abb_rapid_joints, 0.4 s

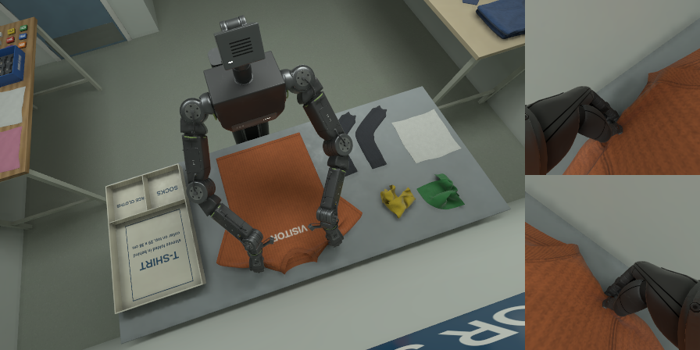R joints 53 21 -70 57 25 -53 61, 659 -163 19, 0 0 -100, 98 -21 0, 0, tips 12 30 104, 18 41 105, 3 42 106, -10 39 103, -23 40 92. L joints 53 22 -70 58 26 -53 61, 658 176 20, 0 0 -100, -98 -21 0, 0, tips 12 -29 104, 18 -42 105, 3 -41 105, -11 -39 103, -24 -40 92. Torso joints 793. Base. Camera 681 -78 1187, -35 4 -93, 30 95 -7
T_ROB_R: MoveAbsJ [53.3,20.6,-70.4,57.2,25.2,-53.4,61.2], vmax, fine, tool0;
T_ROB_R: g_MoveTo 0.0;
T_ROB_R: Set_thumb [12.4,30.5,104.4];
T_ROB_R: Set_index [17.8,41.1,105.2];
T_ROB_R: Set_middle [3.1,41.7,105.5];
T_ROB_R: Set_ring [-10.5,38.5,102.6];
T_ROB_R: Set_little [-23.0,39.8,92.0];
T_ROB_L: MoveAbsJ [53.0,22.4,-69.9,58.2,25.9,-52.9,60.8], vmax, fine, tool0;
T_ROB_L: g_MoveTo 0.0;
T_ROB_L: Set_thumb [12.2,-29.1,104.4];
T_ROB_L: Set_index [18.2,-41.9,105.4];
T_ROB_L: Set_middle [3.2,-40.8,105.3];
T_ROB_L: Set_ring [-10.6,-39.1,102.9];
T_ROB_L: Set_little [-23.6,-40.0,91.9];
Set_torso [793.1];
Set_base [0.0,0.0,0.0];

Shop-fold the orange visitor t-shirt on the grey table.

T_ROB_R: MoveAbsJ [55.8,24.6,-70.7,65.5,27.5,-58.4,61.6], vmax, fine, tool0;
T_ROB_R: Set_thumb [19.3,72.0,76.1];
T_ROB_R: Set_index [14.6,17.4,90.7];
T_ROB_R: Set_middle [4.5,28.6,98.0];
T_ROB_R: Set_ring [-10.4,38.8,102.5];
T_ROB_R: Set_little [-23.6,39.9,91.9];
T_ROB_L: MoveAbsJ [55.3,26.3,-70.2,66.6,27.4,-58.1,61.4], vmax, fine, tool0;
T_ROB_L: Set_thumb [19.1,-72.0,76.4];
T_ROB_L: Set_index [14.2,-16.4,90.2];
T_ROB_L: Set_middle [5.0,-27.8,97.9];
T_ROB_L: Set_ring [-10.4,-39.0,102.4];
T_ROB_L: Set_little [-23.6,-39.9,91.9];
